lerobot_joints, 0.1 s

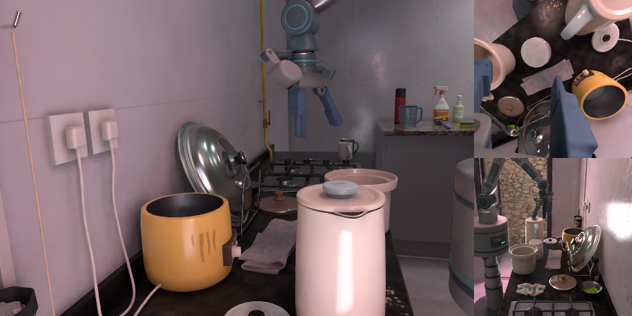R joints -35 18 117 1 45 38, 405 267 327, 0 1 -100, 5 100 1, 90. Torso joints 313. Camera -283 811 436, 87 -47 -19, -48 -88 -4
{"j1.pos": -35.3, "j2.pos": 18.0, "j3.pos": 117.0, "j4.pos": 0.5, "j5.pos": 44.7, "j6.pos": 37.9, "grip.pos": 100, "t1.pos": 313.4}

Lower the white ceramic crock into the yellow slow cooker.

{"j1.pos": -28.9, "j2.pos": 17.2, "j3.pos": 121.6, "j4.pos": 1.0, "j5.pos": 40.7, "j6.pos": 35.6, "grip.pos": 100, "t1.pos": 313.4}
